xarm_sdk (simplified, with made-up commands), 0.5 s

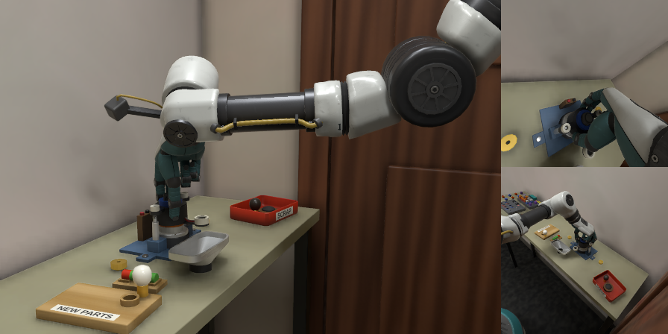R 534 -452 68, 0 0 -100, 32 -95 0, 46, tips 16 16 124, 24 77 125, 7 77 125, -10 42 56, -22 42 51. Base. Camera 412 359 284, -1 -98 -18, -100 1 0
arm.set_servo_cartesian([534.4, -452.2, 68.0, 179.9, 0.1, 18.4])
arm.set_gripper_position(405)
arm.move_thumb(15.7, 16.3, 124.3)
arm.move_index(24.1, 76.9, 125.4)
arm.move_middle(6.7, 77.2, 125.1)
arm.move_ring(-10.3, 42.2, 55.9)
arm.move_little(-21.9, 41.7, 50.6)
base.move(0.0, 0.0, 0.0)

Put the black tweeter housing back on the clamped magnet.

arm.set_servo_cartesian([535.3, -452.1, 57.4, 179.9, 0.0, 18.4])
arm.set_gripper_position(275)
arm.move_thumb(16.7, 44.3, 117.3)
arm.move_index(22.7, 61.9, 122.3)
arm.move_middle(5.7, 63.2, 122.1)
arm.move_ring(-10.3, 43.2, 55.9)
arm.move_little(-21.4, 41.3, 50.7)
base.move(-0.1, 0.1, 0.0)
